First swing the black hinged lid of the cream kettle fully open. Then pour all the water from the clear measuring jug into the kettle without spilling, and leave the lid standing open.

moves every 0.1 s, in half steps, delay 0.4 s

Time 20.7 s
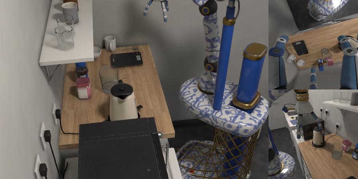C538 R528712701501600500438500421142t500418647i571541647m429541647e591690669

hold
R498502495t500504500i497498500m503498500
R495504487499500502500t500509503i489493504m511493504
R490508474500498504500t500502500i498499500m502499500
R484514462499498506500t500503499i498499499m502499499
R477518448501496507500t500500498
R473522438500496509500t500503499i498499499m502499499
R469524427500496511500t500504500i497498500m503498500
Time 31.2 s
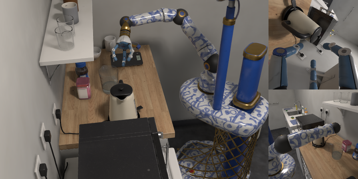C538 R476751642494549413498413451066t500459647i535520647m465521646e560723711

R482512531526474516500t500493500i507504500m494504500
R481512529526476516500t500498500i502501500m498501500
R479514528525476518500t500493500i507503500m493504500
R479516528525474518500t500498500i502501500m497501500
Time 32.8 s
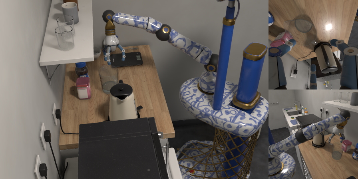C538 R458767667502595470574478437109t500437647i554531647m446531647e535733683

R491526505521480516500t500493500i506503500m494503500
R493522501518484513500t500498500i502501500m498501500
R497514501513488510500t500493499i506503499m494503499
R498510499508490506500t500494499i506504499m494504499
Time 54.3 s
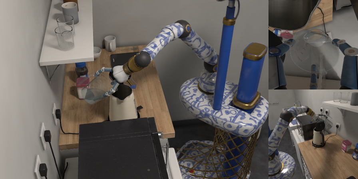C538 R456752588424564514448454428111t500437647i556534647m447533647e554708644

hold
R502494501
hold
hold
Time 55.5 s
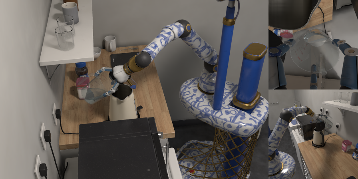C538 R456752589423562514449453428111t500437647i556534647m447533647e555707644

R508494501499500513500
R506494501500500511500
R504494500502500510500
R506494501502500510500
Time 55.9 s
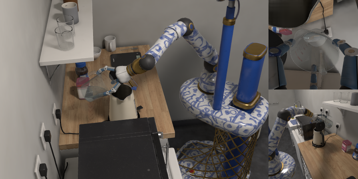C538 R457751588417554514454448428111t500437647i556534647m447533647e558704644

R506494501500500511500
R506494501500500511500
R506494501500500511500
R506496501500500511500
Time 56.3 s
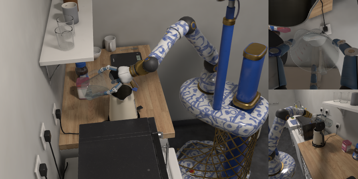C538 R458750588413547514458445428111t500437647i556534647m447533647e561703644

R506496501500500511500t500510501i476493500m522492500
R507494499500500511500
R507494499501502512500
R506494501501502512500m523492499
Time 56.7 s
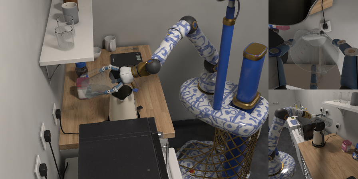C538 R459749589410542514462442428111t500437647i556534647m447533647e562702644

R505496502500500511500
R506496501500500511500
R508496501500500511500
R507496499500500511500
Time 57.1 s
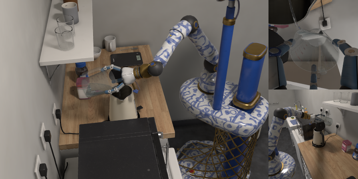C538 R460748588408536513466440428111t500437647i556535647m447533647e563701643

R506496501500500511500
R506496501501500512500
R506496501501500512500
R506496501500500509500
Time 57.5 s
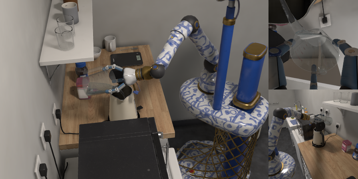C538 R462748588405529514470437428111t500437647i556535647m447533647e564701643

R506498501500500509500
R506496501500500511500
R506498501500500511500
R508498501501500512500
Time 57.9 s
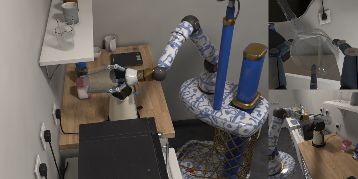C538 R463747588403522514475436428111t500437647i556535647m447533647e565701642

R508498501501500513500
R508498501501500513500
R508496501500502515500
R509498500500502515500
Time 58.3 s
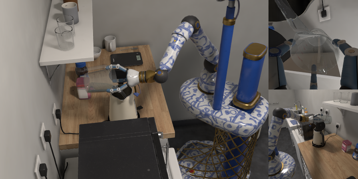C538 R464746588402516514479434428111t500437647i556535647m447533647e565701642

R510498498500500515500t500509501m522493499
R511498500500500515500
R508498501501500513500
R506498501500500509500
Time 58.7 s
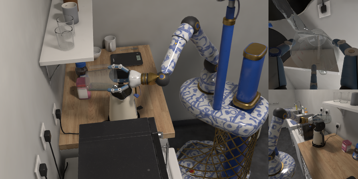C538 R465746589401507514485433428111t500437647i556535647m447534647e565701641

R503500499500500504500
hold
hold
Rm523492499
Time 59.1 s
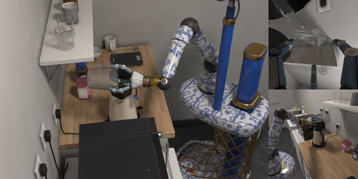C538 R467745588401497514492431428111t500438647i556535647m447534647e564703639

hold
hold
hold
hold
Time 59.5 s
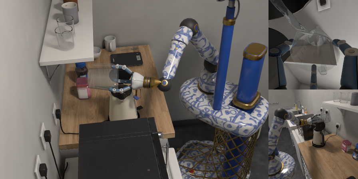C538 R468746588401495514493431428111t500438647i556535647m447534647e563703638

hold
hold
hold
hold
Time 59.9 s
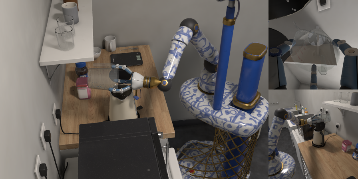C538 R468746588401496514493431428111t500438647i556535647m447534647e563703639

R502496501500500496500
R504494502500500489500
R508488501499500482500
R515484500500498476500
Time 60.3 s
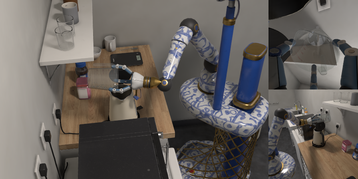C538 R468746588401496514493431428111t500438647i556535647m447534647e563703639

R528476497500494467500
R538472498499492462500
R551468499499490462500
R556470501501488463500
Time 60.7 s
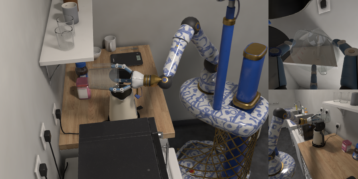C538 R468745588401503514488432428111t500438647i556535647m447534647e566701640

R561472506503486464500
R564474509503482464500
R565478512504480467500
R564482518506480468500
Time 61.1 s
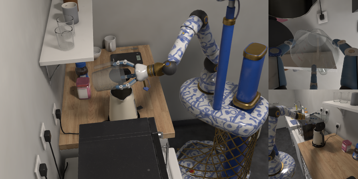C538 R476740588404527509475437426111t500438647i556535647m447534647e577694646

R561486521508478468500
R557490525507476470500
R550494531509474471500
R546498534509474471500
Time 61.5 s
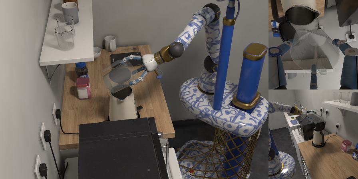C538 R489736589414550499470446421111t500438647i556535647m447534647e594689652

R540504538510472474500
R535508540512470474500
R529512544513470477500
R521516545514470478500
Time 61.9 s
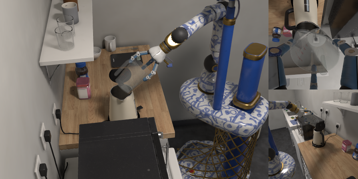C538 R502734594427568489474457414111t500438647i556535647m447534647e608689655

R517520549515470481500
R511522549515468481500
R504524550515468482500
R497524551516468485500
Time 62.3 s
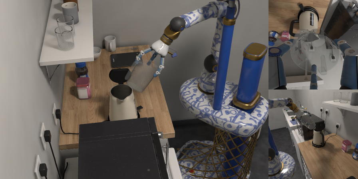C538 R509736602443580481486468406111t500438647i556535647m447534647e614689658

R491528553517468486500
R487530553519466487500
R481532553518466489500
R476532553518466490500
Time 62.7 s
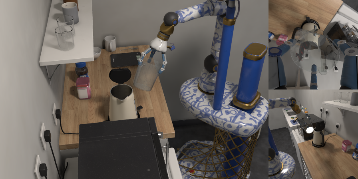C538 R512741611460589478505478402111t500438647i556535647m447534647e612689659

R471534555517466492500
R464536556516466494500
R459538556518466495500
R452540557520466496500
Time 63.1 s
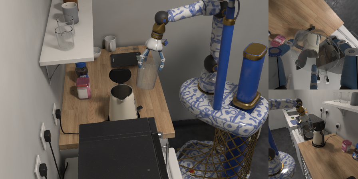C538 R510747622473595482527489404111t500438647i556535647m447534647e605688659

R447542555519466497500
R441542557518466499500
R434544558515466500500
R430546558515466500500
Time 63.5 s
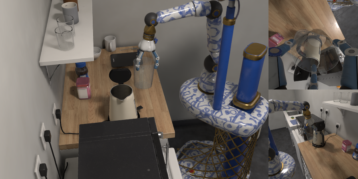C538 R503755634482598488550498413111t500438647i556535647m447534647e594689658

R422548557514466502500
R418548555514466504500
R414548554507468503500
R413548551504472502500
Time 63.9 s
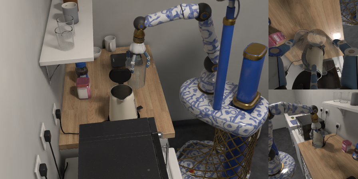C538 R493763645486599495568506427111t500438647i556536647m447534647e580692658

R412548548501476503500
R416548541501478503500
R426544533501484503500
R438538525501492503500
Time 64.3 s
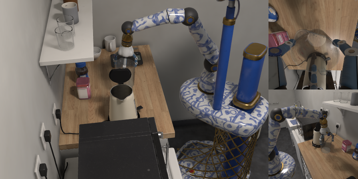C538 R474774658487599500585512449111t500438647i556536647m447534647e563700661

R458532514
R477530507
R490524502
R497516501
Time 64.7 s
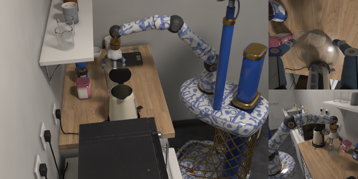C538 R457785667487599499592512463111t500438647i556536647m447534647e546713666

hold
hold
R501500498
hold
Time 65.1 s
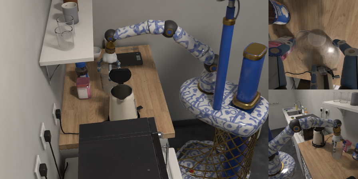C538 R451791669486599499592512464111t500438647i556536647m447534647e541719667

hold
hold
hold
hold
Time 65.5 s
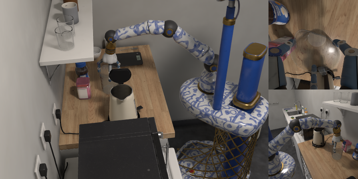C538 R451792669486599499592513464111t500438647i556536647m447534647e541719667

Rt500507500i479492500m520492500
Rt500503500i490497501m509497501
R500498500t500499500i501500500m500501500
R500496500i501501500m499501500
